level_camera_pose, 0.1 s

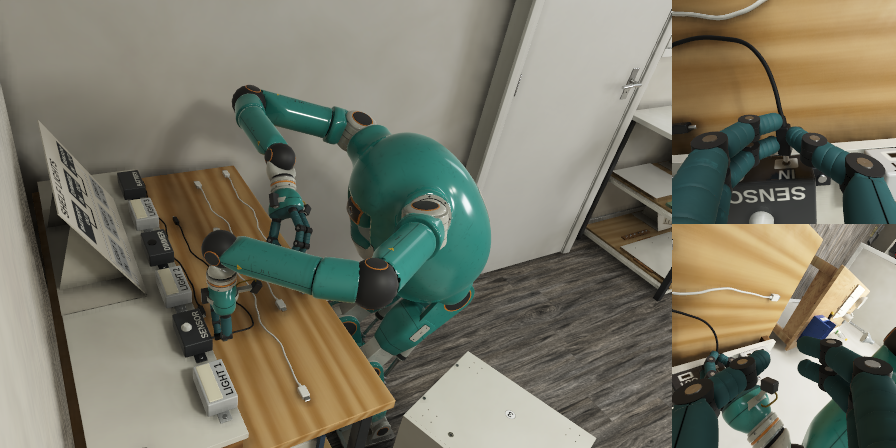R -3 783 983, 20 56 -81, 72 -64 -27, 23, tips 0 -21 145, 12 20 147, -12 20 147. L -127 917 853, 3 100 2, 33 1 -94, 3, tips 0 10 143, 12 -10 146, -12 -10 146. Base. Camera 985, 7 57 82, 99 -13 0
R499696496520556419572436473023t500500500i500500500m500500500 L468729463503600502533501406003t500500500i500500500m500500500 B500500500

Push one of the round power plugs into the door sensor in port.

R499696496520556419572436473024i500501500m500501500 L467729463503600502533501406000t500472483i500525486m500525486
